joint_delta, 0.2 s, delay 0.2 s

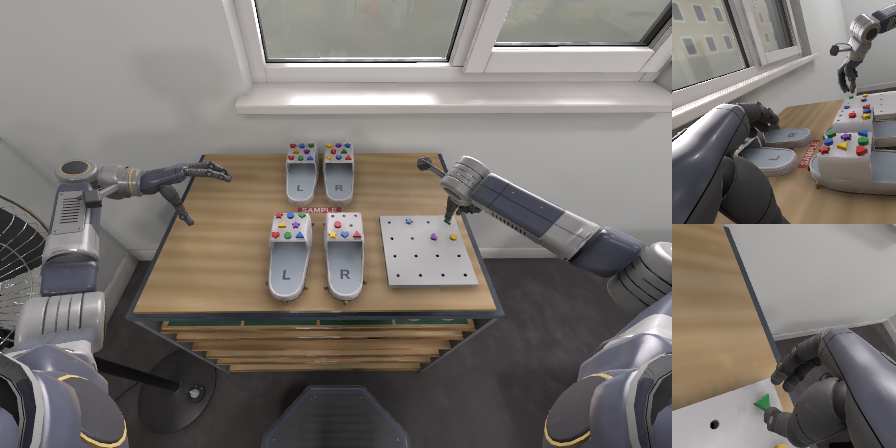R joints 48 72 -94 83 35 -81 88, 578 -319 67, 1 0 -100, 68 -73 1, 22, tips 15 28 124, 24 65 126, 7 66 126, -10 41 66, -21 39 59. L joints 49 58 -38 43 105 -99 -66, 543 297 156, -8 -65 -76, -52 68 -52, 96, tips 15 23 117, 21 -116 118, 4 -117 119, -12 -117 115, -28 -114 95. Torso joints 543. Base. Head 0 52. Camera 109 0 623, 61 0 -79, 0 -100 0

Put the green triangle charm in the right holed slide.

R494484489488481510508501t501500501r500500500l500500499 L500500500500500500500499t500500500i500499499m500500500r500500500l500500500 B500500500
